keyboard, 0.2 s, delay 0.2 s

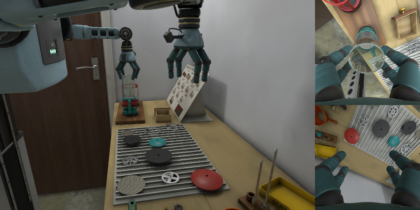R 90 109 607, 0 100 0, -65 0 76, 84, tips 18 -50 131, 19 50 131, -19 50 131, -19 -50 131. L -160 196 1086, 1 100 0, 94 -1 -34, 54, tips 19 33 130, 19 -37 131, -19 -38 131, -19 35 131. Base. Camera 1201, 0 32 95, 100 1 0

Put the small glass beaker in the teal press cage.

R> x1 L> x15
